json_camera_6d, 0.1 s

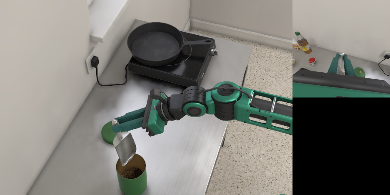R -90 86 1261, -83 27 49, 16 -72 67, 21. Camera 1377, -4 -63 -77
{"arm": {"position": [-0.090, 0.086, 1.261], "rotation": [-0.537, -0.634, -0.556, 0.157, -0.723, 0.672], "gripper": 0.021}}

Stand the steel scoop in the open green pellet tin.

{"arm": {"position": [-0.088, 0.106, 1.288], "rotation": [-0.527, -0.647, -0.551, 0.186, -0.720, 0.668], "gripper": 0.011}}
